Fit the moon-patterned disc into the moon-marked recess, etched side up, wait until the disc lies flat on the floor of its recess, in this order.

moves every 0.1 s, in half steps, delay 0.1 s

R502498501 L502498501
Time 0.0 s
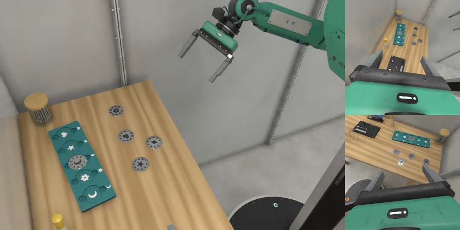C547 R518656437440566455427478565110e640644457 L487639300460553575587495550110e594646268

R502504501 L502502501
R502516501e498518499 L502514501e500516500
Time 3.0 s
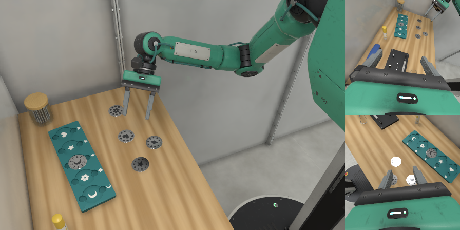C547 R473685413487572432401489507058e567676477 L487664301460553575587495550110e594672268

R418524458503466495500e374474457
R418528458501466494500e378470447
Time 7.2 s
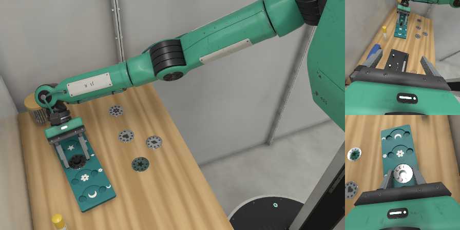C547 R431712391536573441415500448054e500644434 L487664300460553575587495550110e594672268

R511470490
R518464478
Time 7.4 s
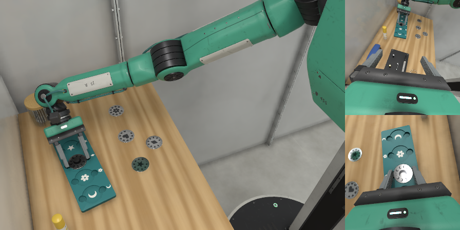C547 R431711391535573442415500448054e501645435 L487664300460553575587495550110e594672268

R530470458
R543482437e531542491
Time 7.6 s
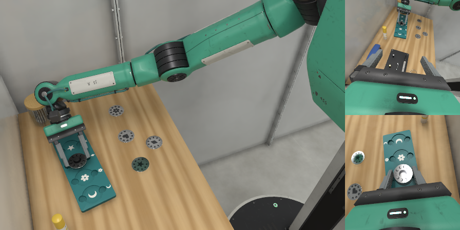C547 R432708389535573442414500448054e503648437 L487664301460553575587495550110e594672268

R549492427e533544480
R549496427e528536477
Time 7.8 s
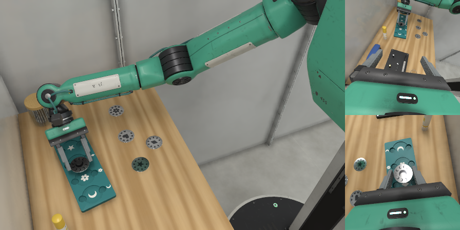C547 R436706382535573442414500448054e507653438 L487664301460553575587495550110e594672268

R546500427
R545506434
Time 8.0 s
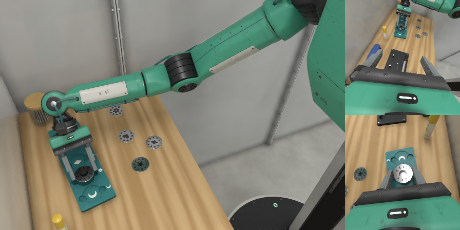C547 R441705374535573442414500448054e511658436 L487664300460553575587495550110e594672268

R533510450
R519512472
